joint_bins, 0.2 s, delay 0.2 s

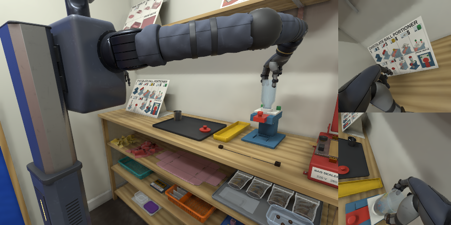R joints 101 68 -96 60 117 -68 -45, 590 -516 264, 0 0 -100, 84 55 0, 56, tips 15 11 124, 24 82 126, 6 81 126, -10 40 65, -22 39 59. L joints 53 69 -39 130 54 -97 65, 469 318 249, 0 0 -100, -95 -31 -1, 72, tips 15 12 123, 15 -105 123, 6 -44 74, -10 -40 66, -21 -39 60. Torso joints 764. Base. Camera -290 -613 348, 77 58 -25, 59 -81 -4

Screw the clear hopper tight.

137 137 119 159 78 144 220 103 128 131 128 128 128 128 128 129 128 128 128 128 128 128 128 128 128 128 128 128 128 128 192 128 128 128 128 128 128 128 128 128 128 128 128 128 128 128 128 128 128 128
